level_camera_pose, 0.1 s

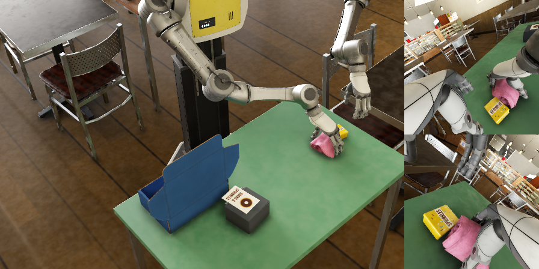R 386 1514 1513, 0 100 0, 72 0 -70, 104, tips 9 -10 133, 25 108 136, 7 113 136, -11 114 132. L 486 1407 1589, -17 98 -4, -28 0 96, 80, tips 11 -3 134, 25 -99 136, 7 -99 136, -11 -99 132. Base. Camera 1536, -5 69 73, 100 8 0
R596878628500600500572500430104t500500500i500500500m500500500r500500500 L621852647483598496472500596080t500500500i500500500m500500500r500500500 B500500500

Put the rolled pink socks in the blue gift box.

Rt500501500i500503499m500499500r500499500
